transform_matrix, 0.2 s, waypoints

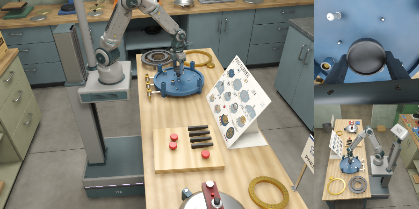R 470 11 120, 0 -1 -100, 42 -91 1, 63. Base. Camera 313 -1391 922, 1 80 -60, 100 -5 -5
matrix: 0.906 0.423 0.001 0.470 0.423 -0.906 -0.006 0.011 -0.002 0.006 -1.000 0.120; gripper: 0.063
base: 0.000 0.000 0.000

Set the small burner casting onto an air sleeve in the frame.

matrix: 0.902 0.433 -0.004 0.468 0.433 -0.902 -0.002 0.011 -0.005 0.000 -1.000 0.109; gripper: 0.053
base: 0.000 0.000 -0.001
